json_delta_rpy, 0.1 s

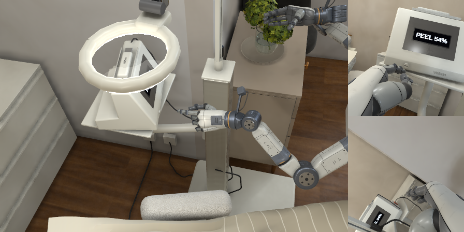R 421 -125 1197, 64 77 0, 77 -63 -10, 96, tips 15 -12 123, 21 106 124, 4 106 125, -13 107 122, -28 104 102. L 660 192 994, 67 -52 -54, -73 -61 -31, 0, tips 36 -81 94, 29 -116 118, 6 -40 72, -10 -37 74, -24 -38 73. Camera 411 1003 2005, 25 -59 -77, -96 -28 -9

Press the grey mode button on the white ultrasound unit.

{"left": {"thumb": {"thumb_x": -0.4, "thumb_y": 0.1, "thumb_z": -1.1}}}
